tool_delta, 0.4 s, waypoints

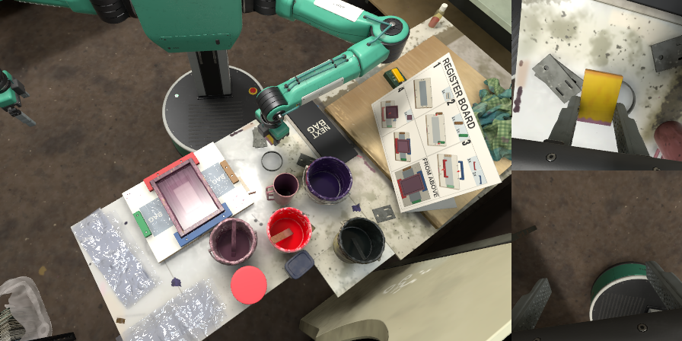R -742 907 574, 1 100 0, -41 1 91, 110. L 59 951 494, 5 100 4, 61 0 -79, 38. Base. Camera 1056, 1 93 37, 100 -1 0

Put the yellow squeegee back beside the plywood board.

R500500500500500500500 L522508500500494487490
